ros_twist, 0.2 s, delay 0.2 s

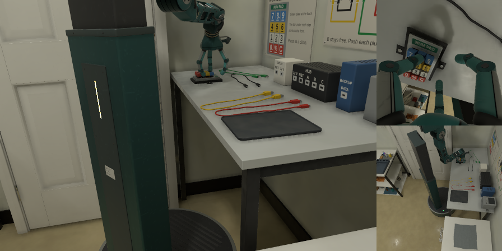R 432 114 50, 3 2 -100, -68 -73 -3, 74, tips 0 -45 151, 39 23 152, -40 23 152. Base. Camera -521 -652 269, 67 65 -36, 68 -73 -4

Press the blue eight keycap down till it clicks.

twist: {linear: {x: 0.035, y: 0.048, z: -0.023}, angular: {x: 0.00, y: 0.00, z: 0.00}}
gripper: {position: 0.075}
thumb: {thumb_x: 0.000, thumb_y: -0.005, thumb_z: 0.000}
index: {index_x: 0.000, index_y: 0.000, index_z: 0.000}
middle: {middle_x: 0.000, middle_y: 0.000, middle_z: 0.000}
cmd_vel: {linear: {x: 0.000, y: 0.000}, angular: {z: 0.00}}
